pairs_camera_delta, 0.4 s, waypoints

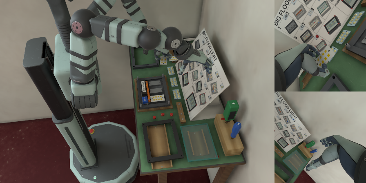R 209 -79 882, 8 63 77, 98 -19 6, 81, tips 13 -10 103, 18 89 104, 3 90 105, -11 90 102. L 161 -191 1451, 11 64 76, -99 -2 16, 23, tips 13 -15 91, 14 -63 91, 5 -38 55, -8 -35 50. Base. Camera 1869, -8 -63 -77

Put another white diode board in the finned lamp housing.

R: position x=+0 y=+0 z=+0 | L: position x=-22 y=+48 z=-26 rotation rx=+2.6 ry=+20.0 rz=+24.6 grip=-15 thumb thumb_x=+0 thumb_y=-3 thumb_z=-1 index index_x=+1 index_y=+4 index_z=-1 middle middle_x=+0 middle_y=+0 middle_z=+0 ring ring_x=+0 ring_y=+0 ring_z=+0 | base forward=+0 left=+0 turn_left=+0.0
